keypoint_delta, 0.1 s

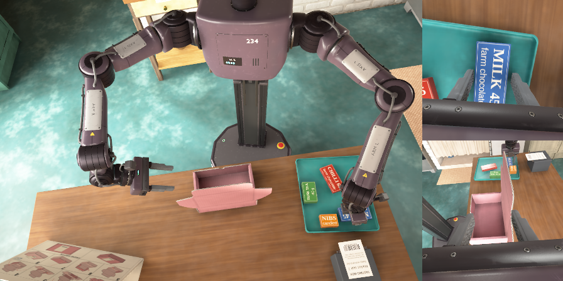R -248 906 360, 84 53 9, 10 0 -99, 59. L 388 1186 297, 26 97 1, 5 0 -100, 60. Base. Camera 1207, -11 88 47, 99 12 0

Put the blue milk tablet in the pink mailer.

R500500500 L500500500500499505500500496 B500500500
